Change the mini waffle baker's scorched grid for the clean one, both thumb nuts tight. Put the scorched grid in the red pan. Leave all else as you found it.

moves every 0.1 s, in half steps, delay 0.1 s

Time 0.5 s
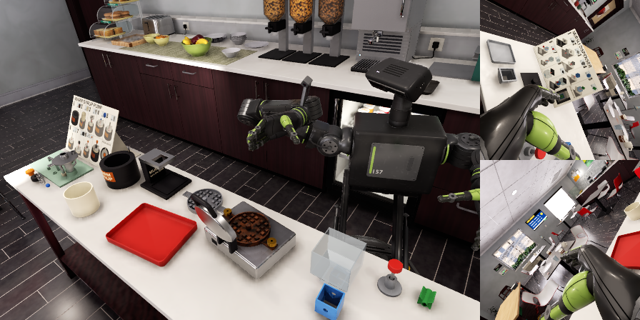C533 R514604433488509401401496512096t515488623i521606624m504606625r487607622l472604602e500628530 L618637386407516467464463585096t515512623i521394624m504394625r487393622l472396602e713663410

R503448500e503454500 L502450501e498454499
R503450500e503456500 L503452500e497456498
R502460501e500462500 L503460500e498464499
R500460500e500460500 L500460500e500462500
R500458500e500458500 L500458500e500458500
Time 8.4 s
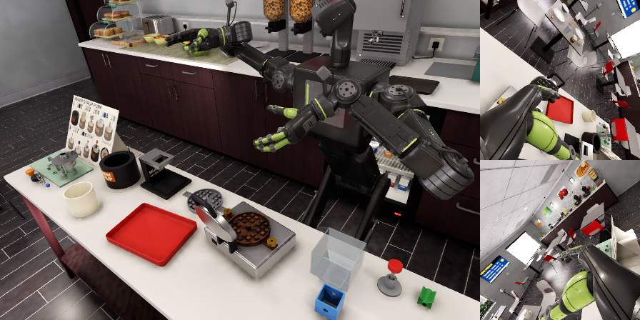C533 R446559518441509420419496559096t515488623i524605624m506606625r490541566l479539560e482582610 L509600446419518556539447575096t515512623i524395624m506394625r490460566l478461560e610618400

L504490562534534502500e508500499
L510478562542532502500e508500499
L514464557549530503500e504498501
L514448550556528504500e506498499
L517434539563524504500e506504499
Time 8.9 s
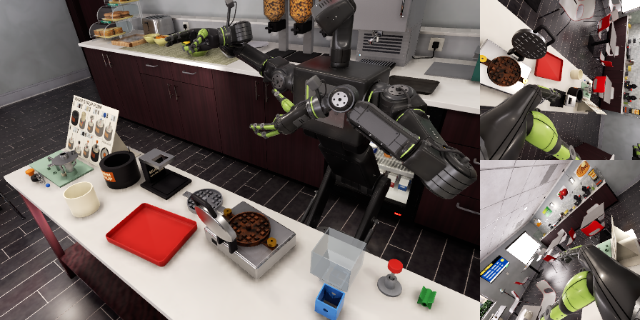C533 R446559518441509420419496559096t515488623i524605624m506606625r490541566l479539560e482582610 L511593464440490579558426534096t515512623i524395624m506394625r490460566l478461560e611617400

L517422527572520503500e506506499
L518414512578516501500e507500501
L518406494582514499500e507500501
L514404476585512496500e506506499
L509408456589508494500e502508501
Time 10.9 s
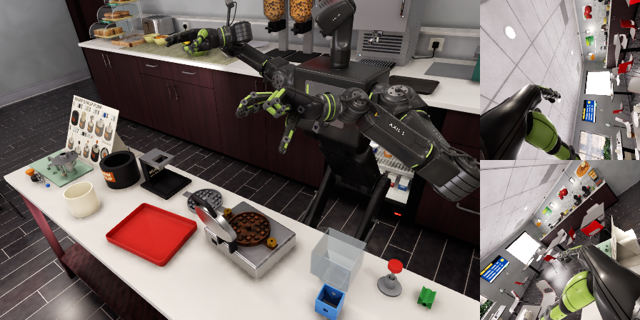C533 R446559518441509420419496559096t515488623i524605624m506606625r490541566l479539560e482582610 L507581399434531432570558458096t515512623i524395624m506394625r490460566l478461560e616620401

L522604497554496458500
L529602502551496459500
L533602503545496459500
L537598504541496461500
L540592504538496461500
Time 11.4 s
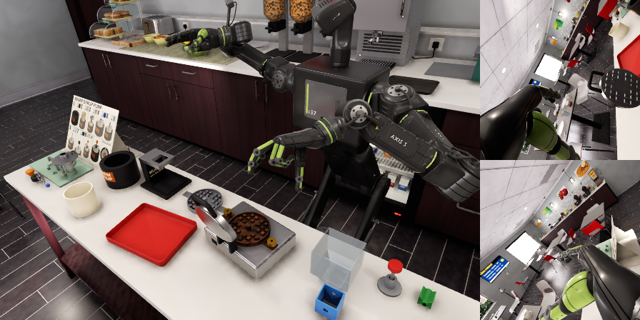C533 R446559518441509420419496559096t515488623i524605624m506606625r490541566l479539560e482582610 L513612399459582459591540488096t515512623i524395624m506394625r490460566l478461560e619620401

L540584504535498466500
L540574504529498470500
L539564506527498473500e514500501
L535552505523500477500e514498501
L530540504518500481500e512500502
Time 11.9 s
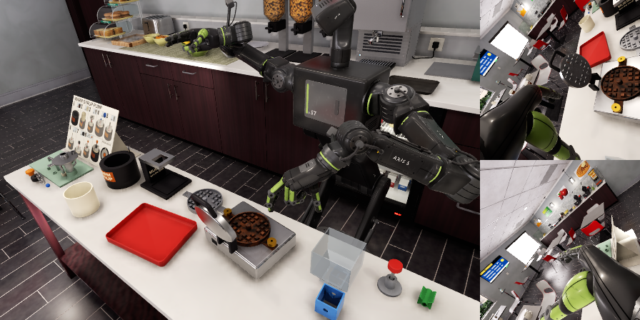C533 R447559518441509420419496559096t515488623i524605624m506606625r490541566l479539560e482582610 L526638401490599490600510498096t515512623i524395624m506394625r490460566l478461560e624622402

L523530503514498486500
L516520502509498492500
L510508503504500495500
hold
L502498501
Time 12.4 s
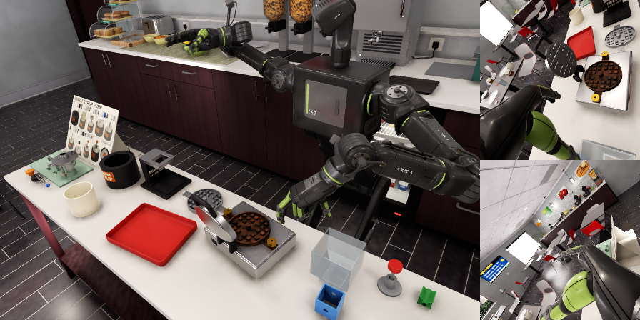C533 R447559518441509420419496559096t515488623i524605624m506606625r490541566l479539560e482582610 L531644402500600500600500499096t515512623i524395624m506394625r490460566l478461560e625623402

hold
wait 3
L503496502
hold
L503496502
hold
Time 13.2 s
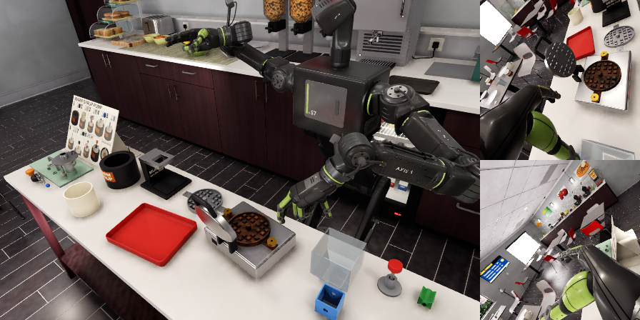C533 R447559518441509420419496559096t515488623i524605624m506606625r490541566l479539560e482582610 L531644402500600500600500499096t515512623i524395624m506394625r490460566l478461560e625623402

hold
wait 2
R502500501500498497500
R501504498499498494500
R501508498496496492500
R501514496496494489500
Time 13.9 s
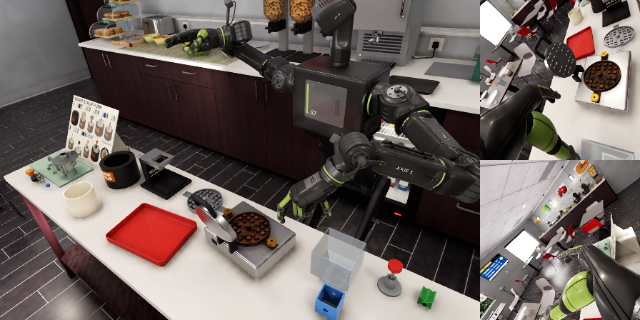C533 R446561517443510419418500558096t515488623i524605624m506606625r490541566l479539560e481583610 L531644402500600500600500499096t515512623i524395624m506394625r490460566l478461560e625623402

R501518496495490483500e503510505
R502520491493488479500e505508509
R505522491492488475500e502510507
R506526489490486471500e501512506
R510526485487482469500e501516508
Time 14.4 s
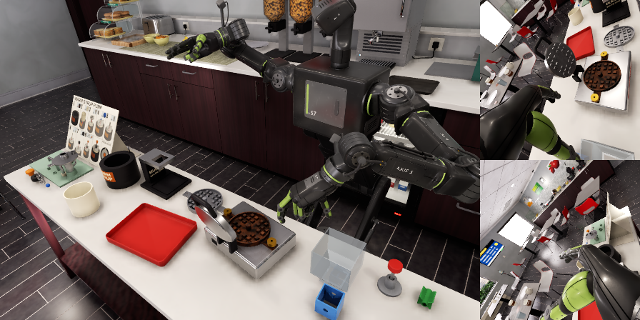C533 R447568514455515412415522548096t515488623i524605624m506606625r490541566l479539560e482586612 L531644402500600500600500499096t515512623i524395624m506394625r490460566l478461560e625623402

R514524483485480468500e501518508
R519524482483480463500e499520507
R526520480480478458500e498520503
R531514477475476454500e498522506
R536508477471474454500e501524506
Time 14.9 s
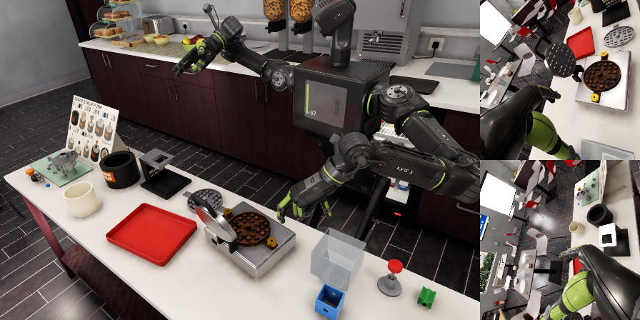C533 R453574508479510403424560523096t515488623i524605624m506606625r490541566l479539560e482591613 L531644402500600500600500499096t515512623i524395624m506394625r490460566l478461560e625623402

R541498477467472451500e499526504
R546484478464470449500e494528501
R547472479463470447500e491528498
R551458481460468445500e489528494
R551442487454466443500e489530494
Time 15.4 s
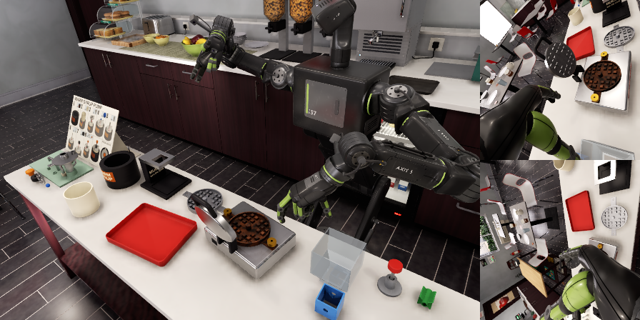C533 R466567501504479402464591479096t515488623i524605624m506606625r490541566l479539560e480598614 L531644402500600500600500499096t515512623i524395624m506394625r490460566l478461560e625623402

R551426497451466443500e489534494
R545412508446464442500
R533400519444464442500
R520392529442466441500e481536482 Le498500499
R504390539439468439500e477540474
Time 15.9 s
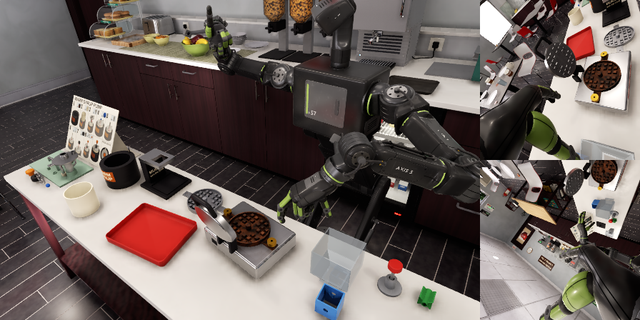C533 R476542505506431427526571435096t515488623i524605624m506606625r490541566l479539560e477606611 L531644402500600500600500499096t515512623i524395624m506394625r490460566l478461560e625623402

R489388550436468433500e474536469
R466402555441472433500e475534467
R449418554450474432500e475528464
R434438547455476428500e476524463
R423460533462478426500
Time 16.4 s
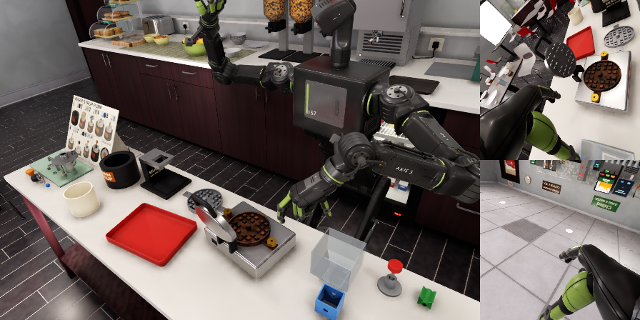C533 R463516520463413467569498428096t515488623i524605624m506606625r490541566l479539560e471614603 L531644402500600500600500499096t515512623i524395624m506394625r490460566l478461560e625623402

R418480516472478426500
R420500498482476427500e477514459 L503498500
R426520477492474427500e476514456
R438538456502472427500e478510457
R452554439512470430500e479506455
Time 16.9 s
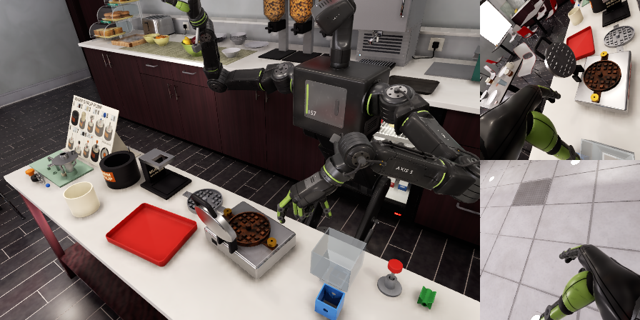C533 R439520516420453463560440447096t515488623i524605624m506606625r490541566l479539560e465617592 L531644402500600500600500499096t515512623i524395624m506394625r490460566l478461560e625623402

R470572422520470434500e481502454
R485592406530468434500e482502458
R499614395538466433500e486496460
R513644388548464433500e489494466
R522672392555468431500e491500467
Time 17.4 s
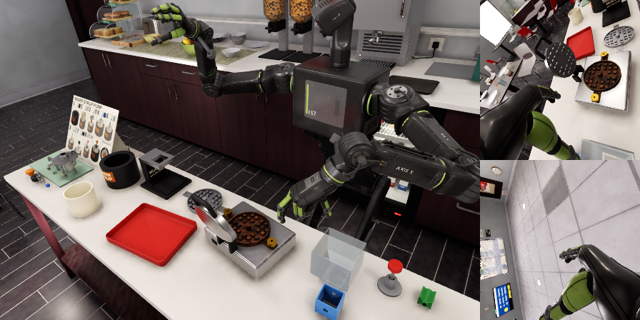C533 R435548492424515437535427441096t515488623i524605624m506606625r490541566l479539560e461618583 L531643402500600500600500499096t515512623i524395624m506394625r490460566l478461560e625623402

R525684410558476434500e492504471
R527678434556484442500e494506475
R526666457551490449500e497510482
R527654476547494453500e497506488
R526638490544496461500e499510489
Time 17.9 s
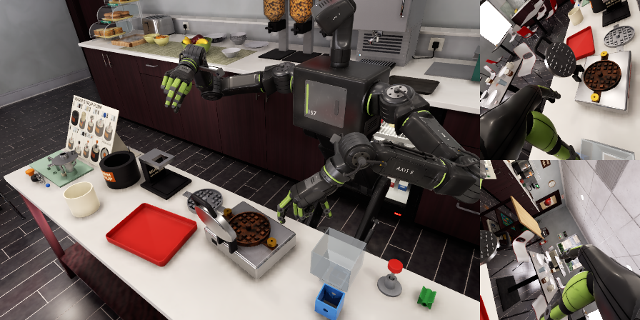C533 R444604472466583456509456410096t515488623i524605624m506606625r490541566l479539560e459619575 L531644402500600500600500499096t515512623i524395624m506394625r490460566l478461560e625623402

R526622500540500466500e499510489
R526608506536502470500e499508492
R527594511531500474500e499506492
R526578513527500478500e499504494
R522564515525502482500
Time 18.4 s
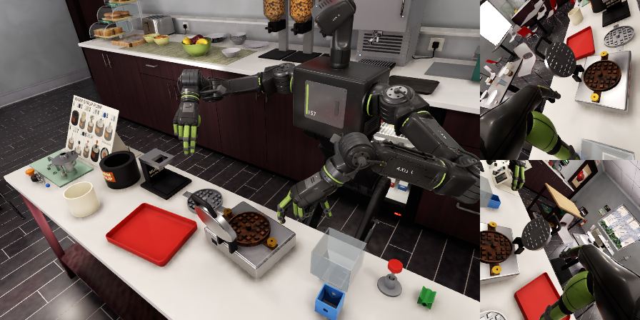C533 R452634476491599487501487401096t515488623i524605624m506606625r490541566l479539560e459621574 L531644402500600500600500499096t515512623i524395624m506394625r490460566l478461560e625623402

R519550515520502485500
R514538511515502491500
R511524509511500493500
R506510505
R503502502501500498500
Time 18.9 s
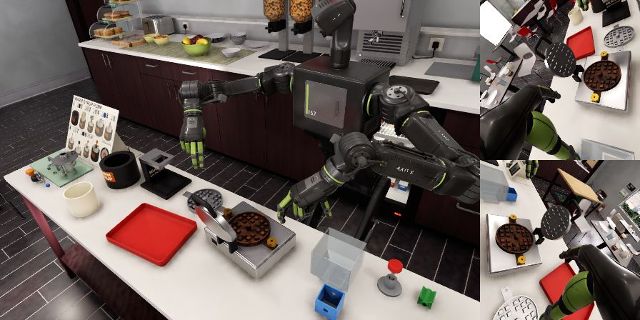C533 R455644479500600500499500400096t515488623i524605624m506606625r490541566l479539560e459623573 L531644402500600500600500499096t515512623i524395624m506394625r490460566l478461560e625623402

hold
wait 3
R502496501
R502494504
hold
hold
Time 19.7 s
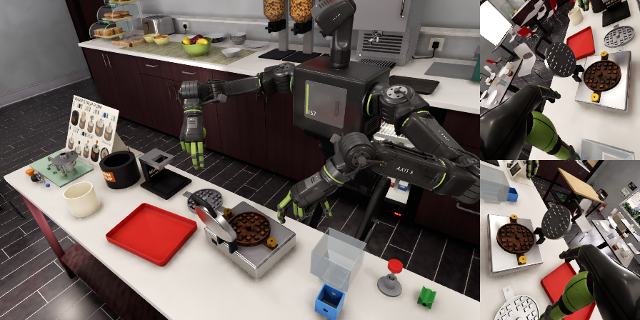C533 R455644479500600500499500400096t515488623i524605624m506606625r490541566l479539560e459623573 L531644402500600500600500499096t515512623i524395624m506394625r490460566l478461560e625623402

R503498500t500501500i500499500m500499500 Lt500499500i500501500m500501500
R505502497500502500500t500512501i500485501m500488500 L496502505500498500500t500488501i500515501m500512500
R508506493500504500500 L494506508500496500500
R512510489500506500500t500514501i500487500m500488500 L490510513500494500500t500486501i500513500m500512500
R514512486500508500500t500511500i500489500m500488500 L486512514500492500500t500488500i500511500m500512500
R518516481500510500500t500512500i500488500m500488500 L481516518500490500500t500487500i500512500m500512500
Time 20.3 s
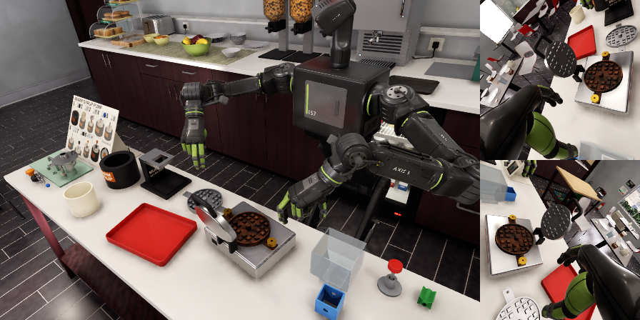C533 R457646477500600500496500400074t515502624i524590625m506593625r490541566l479539560e459624571 L529646404500600500600500503075t515498624i524410625m506407625r490460566l478461560e623624402

R520520478500512500500t500513500i500488500m500488500 L479520519500490500500t500487500i500512500m500512500
R521522476500512500500t500512500i500489500m500488500 L477522523500488500500t500488500i500511500m500512500
R523522475500512500500t500511500i500495500m500489500 L476522524500486500500t500490500i500505500m500511500
R523524475500514500500t500502500i500496500m500495500 L474522523499486502500t500498500i500504500m500505500
R523524475499514502500t500502500m500496500 L475522521499486502500t500498500m500504500
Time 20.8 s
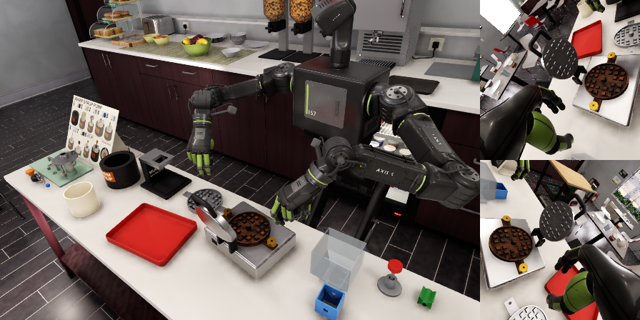C533 R462652470500600500484500401040t515519624i524574625m506575625r490541566l479539560e459628565 L522652409501600500599499514040t515481624i524426625m506426625r490460566l478461560e617628402

R523524475499514502500t500502499i500497499m500498499e501508473 L476524524500486500500t500497499i500503499m500502499
R521524473500516500500t501517496i499491498m500491497r500500498l500501498 L476524524500486500500t501483496i499509498m500509497r500500498l500499498
R521526473500516500500t500506499i500497500m500497499r500500499l500500499 L475524521499484502500t500494499i500503500m500503499r500500499l501500500
R520528475500516500500t501516497i499492499m500492498r500500498l501500498 L475526521499484502500t501485497i499507499m500507498r500500498l501500498
R519528477500514500500t499492502i500505501m501505502r500500501l501500501 L477528520500488500500t499508502i500495501m501495502r500500501l500500501
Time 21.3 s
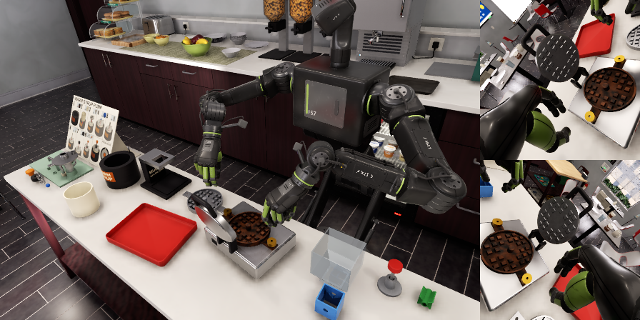C533 R468660462500600500470500405024t516529622i523568625m506568624r490541565l478539559e460631557 L514659415500600500596500529024t516471622i523432625m506432624r490460565l479461559e608632404

R517528478500510500500 L479530517500490500500l500500501
R514528483500508500500 L482528513499490502500
R510526485500510500500 L487526510500490500500t500505501
R507524488500508500500 L489522507500492500500
R505520491499506502500 L492518507499494502500e490506503
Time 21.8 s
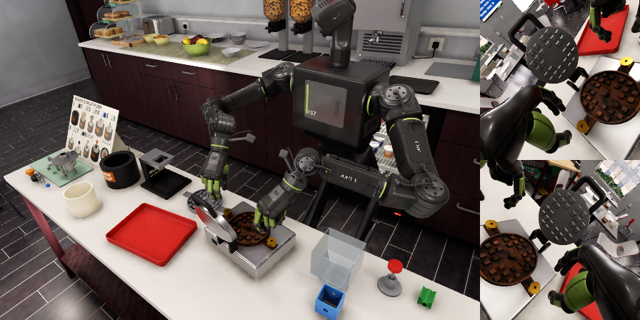C533 R471667457500600500461500408035t515522624i523572625m507573625r490541566l479539559e462635552 L509667418500600501593499537035t515478624i523428625m507428625r490460566l479461560e604636405

R505512494499506502500 L495512503499494502500
R504508498 L498506503500496500500
R503502500500502500500 L499504504
L500500503
hold
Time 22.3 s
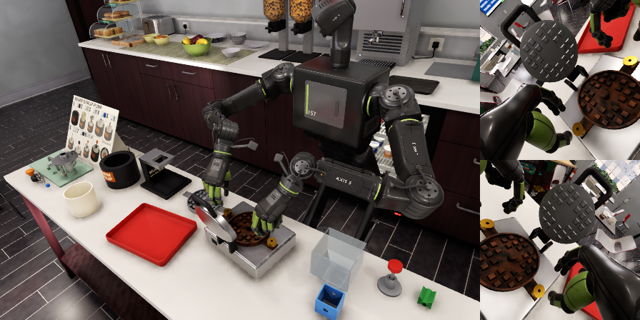C533 R472671455500600500457500410036t514521624i523572625m507573625r490541566l479539559e463638550 L508671419500600501591500541036t515479625i523428625m507428625r490460566l479461560e602638406

hold
R502500501500508500500 L502500501500512500500
R502504501500516500500 L502502501500526500500
R505510504502526501500 L504506501500546500500
R505514504502536501500 L504510501500564500500
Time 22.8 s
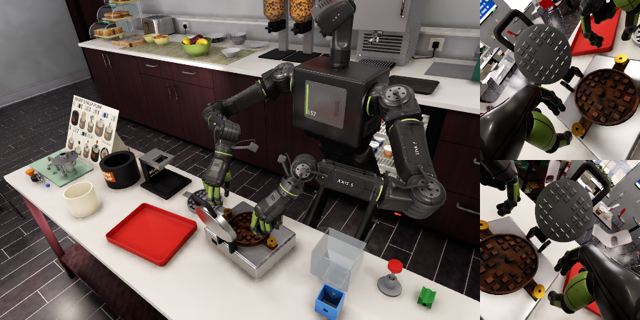C533 R472672455500600500446500416036t514521624i523572625m507573625r490541566l479539559e463639548 L508672419501600500598499522036t515479625i523428625m507428625r490460566l479461560e604637405

R505516504500544500500 L503512502502576501500e511462486
R505516504501548498500 L506512502502582501500e500452484
R505518504501552498500 L506508499500584500500e481478495
R505522507502556501500 L503510502501586498500e462502506
R505522507502558501500 L502512504503588500500e446508510
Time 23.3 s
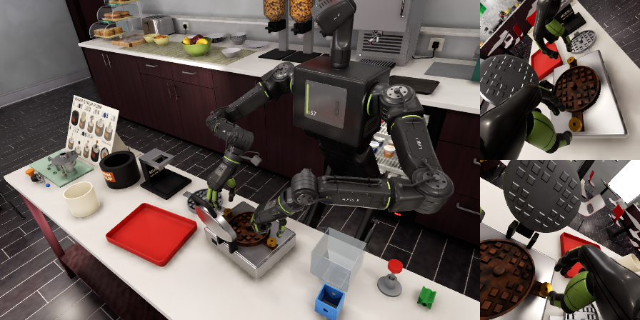C533 R473677456500600500416500445036t515521624i523572625m507573625r490541566l479539559e467644542 L508675419501600500589499455036t515479625i523428625m507428625r490460566l479461560e604630403

R503522505500562500500 L503512502502594501500
R506522505501560498500 L505512504500600500500
R506518505503552500500e524508457 L503512505500602500500
R505514504502542501500e503478464 L503512505500596500500
R502510504500532500500e488462473 L505510504500588500500
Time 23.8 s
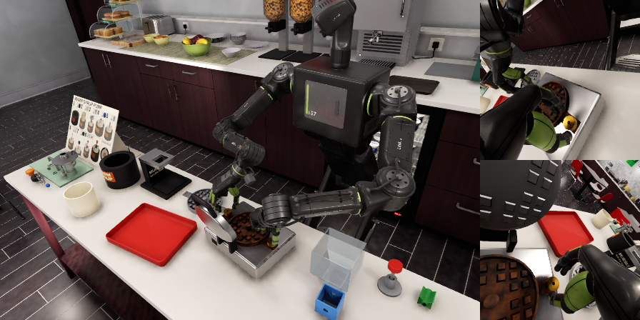C533 R474683457500600500400500499036t515521624i523572625m507573625r490541566l479539559e474648528 L509679420499600500510500401036t515479625i523428625m507428625r490460566l479461560e580630410

R502508504500522500500e489468481 L503508502498572499500
R502510504e496486492 L503508502498548499500
R502514501 L503514502498526499500
R502516501 L504520501498510499500
R502512501 L504518501
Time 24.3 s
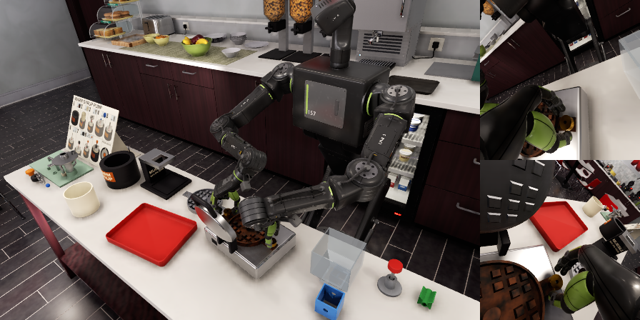C533 R474687457500600500400500509036t515521624i523572625m507573625r490541566l479539559e473644526 L509683420499600500471500404036t515479625i523428625m507428625r490460566l479461560e569629415

L502508501
R502500501
hold
L503498502
hold
hold
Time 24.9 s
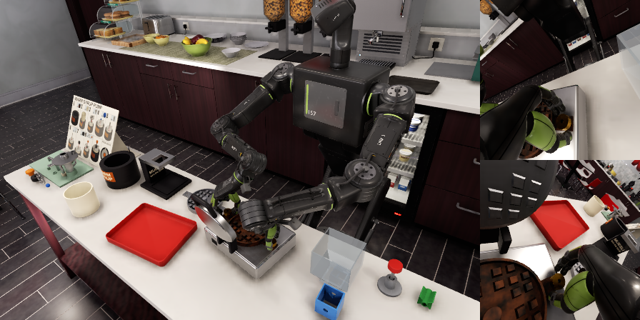C533 R474688457500600500400500509036t515521624i523572625m507573625r490541566l479539559e473645527 L509685420500600500471500404036t515479625i523428625m507428625r490460566l479461560e569630416

R500498503 L501498498
R499498504t500506500i500495500m500494500 Lt500493500i500505500m500506500
Rt500512500i500489500m500488500 L501498498t500487500i500511500m500512500
Rt500512500i500489500m500488500 Li500511500m500512500
Rt501503499i500501500m499499499 Lt500497499i500500499m499501499
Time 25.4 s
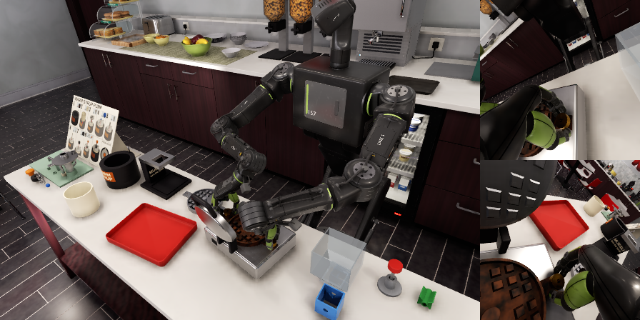C533 R474688458500600500400500509021t514527625i524564626m507563626r490541566l479539559e473645527 L509685419500600500471500404021t515470625i524435626m507434627r490460566l479461560e568630416

Rt502512495i499498498m499499497r500500498l500500499 Lt501489495i499502498m499505496r500500498l500500498
Rt503525490i498492496m499494495r500500497l500500497 Lt503476490i499508496m499510494r500500497
R499498502500498500500t504531487i498487495m499489494 L502496501500498500500t503471487i498514496m499515493l501500497
R498496503500486500500i499488496m500491496r500500497 L500496503500486500500t503474489m499516493r500500497l501499497
R498496503499468502500t504530488i499486496m500490496r500500497l501501498 L502496504499468502500t502480493i498511497m500514495r500500497
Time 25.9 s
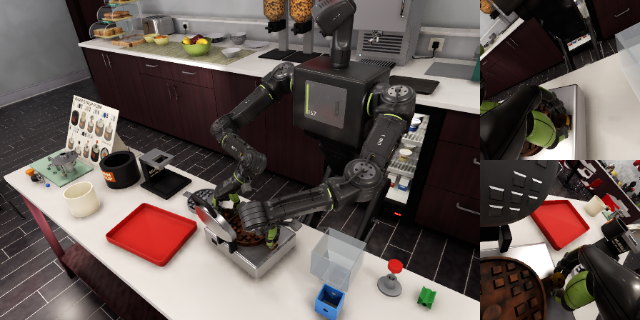C533 R474688458500600501400500504018t515530623i523565624m505561622r490540563l479539557e472645528 L509685419500600500475500403018t515467623i523435624m506433625r490460563l479461557e569630416

R497494500499440502500l501501498 L502498504499440502500t502481493i499510497l501499498
R497494500499420502500r500500497l501501498e463472563 L500498503499420502500t502477491i499511496m500514494r500500497l500500498e576518466
R497494500497424500500t504530488l500500498 L500498503499426502500t501481494i499508498m499512496l500500498
R498494499497442500500r500501497l500500498 L500498503502442501500t502478492i498510497m499513495r500499497l500500498
R498494499500468500500 L499498502502468501500t501479492i498509497l500499498
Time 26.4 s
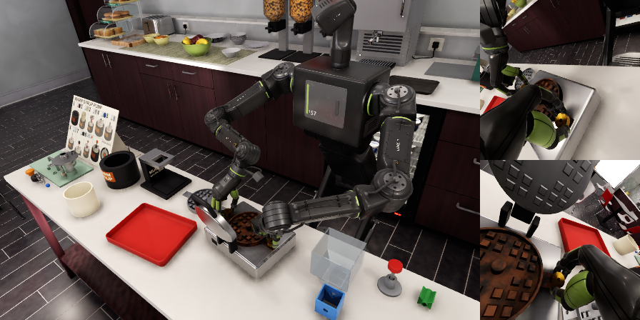C533 R474688458500600501415500447017t515531623i524565625m506561623r490541559l479540553e465640542 L510685420500600500535500406018t515468624i524436624m506434625r490460559l479460553e587635409

Ri498485495r500501498l500501498 Lt502477491i498510497r500499498l500499498
Lt502474489i498511496m500514494
R500494500497500500500r499501498 Lt502471488i498513496m499516494r499499499l500499499
Lt502472488
hold
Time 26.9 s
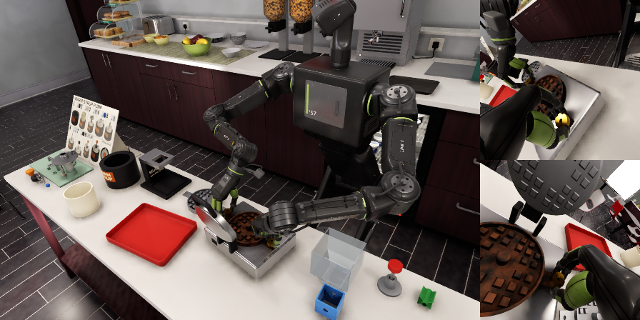C533 R474688458500600501418500443017t515531623i524565625m506562623r490542556l479541551e465639543 L510685419500600501539501408018t516468623i523436624m506434625r490459557l478459551e588635408

R498494499500496500500t504528489i498486495r500501499 L499498502499498502500m500515494r500498499
R498494499500482500500t504526490m500491497 L499498502497484500500t501475490i499511496m500514494
R498494499499466502500t504525491i498487496m500492498 L499500502497466500500t501476490m500513494
R498494499497438500500i498488496e482472542 L499500502499438502500t501477491i499510497e552500486
R501494498498414499500t503524491i498489496m499493497 L499500502499414502500i498509497m500512495
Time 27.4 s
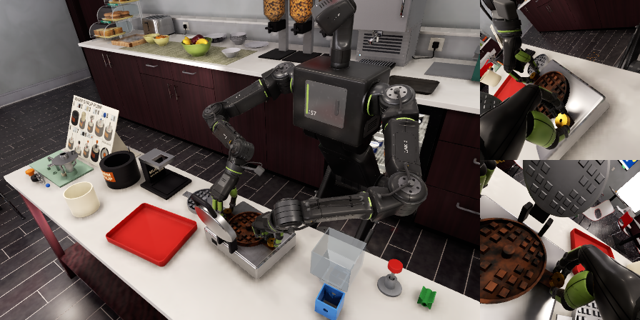C533 R474688458500600501436500423018t515530624i524564625m506561624r490543556l478541551e462636549 L510685420500600500563500422018t515469624i524437624m506435625r490457556l478458551e596635406

R501494498498410499500e480452541 L499500502499410502500t501477491
R501494498497416500500t503523492 L499500502499416502500i498508498
R500492500497420500500t503522492 L499500502499422502500t500478492m499511496e532522505
R500492500497426500500 L499498502499426502500e519550518
R498492499497430500500 L500498500499428502500e507552523
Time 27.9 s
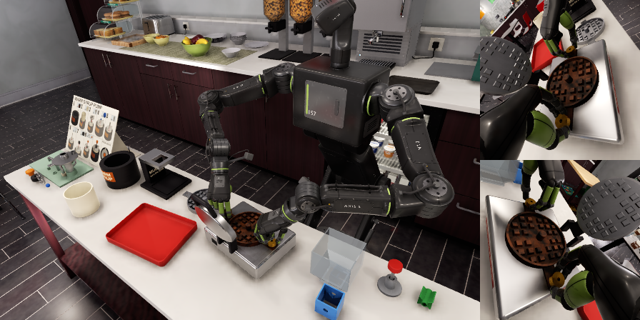C533 R473689458500600501510501401017t515531624i524565625m505561624r490543556l478541551e459626555 L510685420500600500599500489018t514469624i523437625m507434625r490457556l478458551e608640406

R498492499499430502500 L498498499497428500500
R500492500499428502500 L498498499497426500500
R503492500500424500500 L500498500497422500500
R503494500500416500500t501520493m500494497e510506439 L500496500497416500500
R503494500500404500500 L501496498498404499500
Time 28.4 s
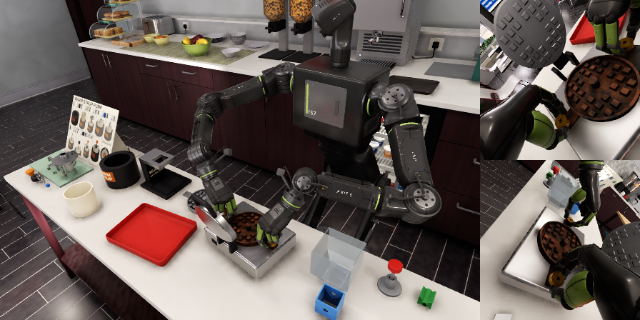C533 R473688457499600501567501426017t516531623i524566625m505561623r490543556l478541551e460628548 L509685421499600501586500551018t513469624i523437625m507434625r490457556l478458551e605647411

R503494502500396500500 L501496498498396499500t504478492m499512495
R503496502500392500500 L501496498497392498500t503480493i499507498m499511495e407526549
R505496504502398501500 L503494500497400498500e411512544
R505496504502418501500 L502494504497420500500t502482494i499506498m500510496e426454500
R503496505500444503500 L504494501497446500500e446412465
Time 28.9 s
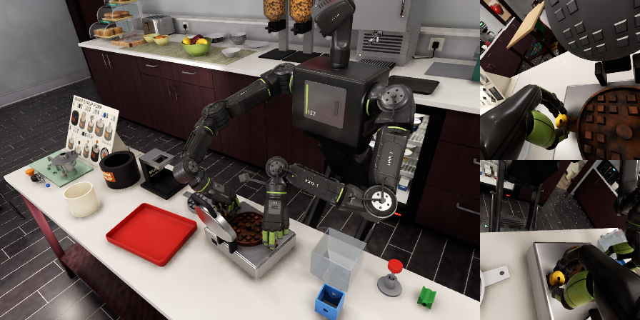C533 R473688457501600500599499511017t516532623i524567625m505562623r490543556l478541551e467627523 L509685421499600501510499600018t514468623i524436625m506433625r490457556l478458551e584655422

R503496505500474503500 L506494499498474499500
R503496505502494501500t500519493i498486496m501492497 Lt502480493i499508497m499512495e491480493
Lt502478492
R502496504 L504496501500500500500t501477492i498511497m499514495
hold
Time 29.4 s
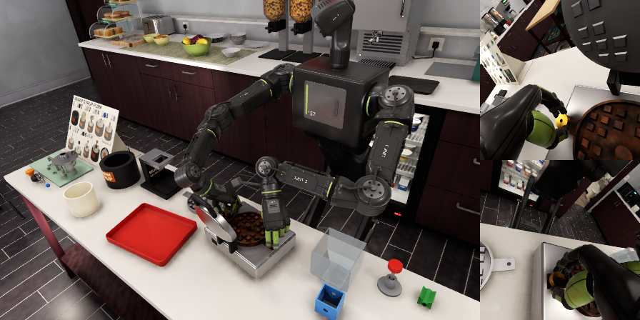C533 R473688457500600500596500529017t514532623i524566625m506562624r490543556l478541551e471626516 L509685420500600499492501600018t515469624i524437625m506434625r490457556l478458551e577644417

hold
R502496504502514501500t502512496i499492498m500495498 L504496501501516498500t501485496i499506498m500508497
R501494506502536501500t500502500i500499500m500499500 L503494500501536498500t500497499i500501499m500501499
R501490506500570500500t500498500i500502500m500501500e465504569 L503490500503570500500t500501500i500498500m500498500
R501486506500602500500t501496500i500504500m500503500e453502603 L503488500503602500500t499503500i500496500m500495500
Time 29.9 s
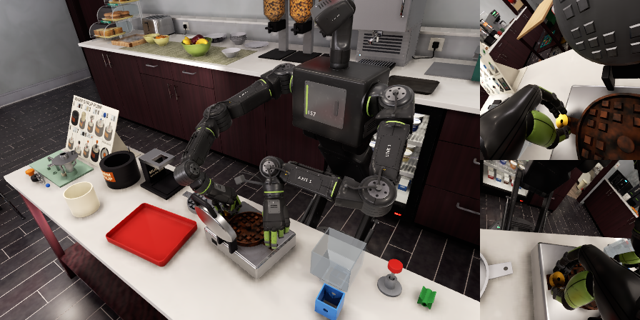C533 R473688457500600501600500501020t512530624i524566625m507564625r490543556l478541551e467627524 L509685420500600500520500598021t516471624i524436625m506434625r490457556l478458551e584641413

R499486504500616500500i500505500m500503500e457502614 L503490500500616500500t499503499i500495500m500495500
R500492503498616499500t501498500m500501499e468498610 L506498499500616500500i500497500
R502496501498600499500i500501500m500500499e478484585 L503498500502600501500
R504496501498584496500t500499500i500498500 L502498501502584501500t499502500i500499500r500502503l501502502
R503498500497576498500t500498500m500501500r500499502l500499502 L502498501502578501500t499502501r500501503l500501503e535462485
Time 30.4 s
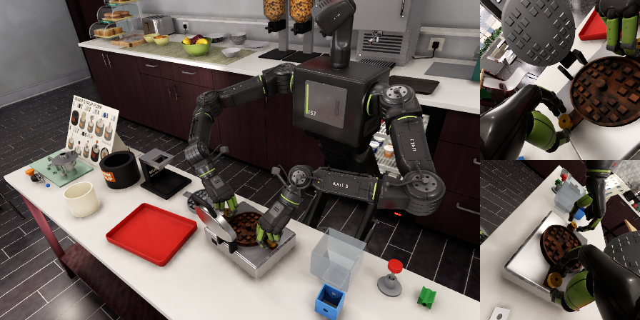C533 R473686458499600501557501418027t514527624i524570625m507567624r490543556l478541551e459624549 L509684420501600499592500540029t516474624i524432625m507429625r490457556l478459551e604632404

R503498502498570499500t501497500i499499500m500502501r500499504 L502500501503572500500i500498501r500502507l501502506
R506496502498564499500t501497501m500502501l500498505e494470513 L502498501502568501500r500501504l500501505
R504498501501562498500i500501500m500502501r500499506 L502498501502566501500t500501500r500500502l500501502
R504498501501562498500i500501500 L500496500503564502500r500500502l500500502
R503500502500568500500t501500500r500500504l501500502 L502498501502568501500
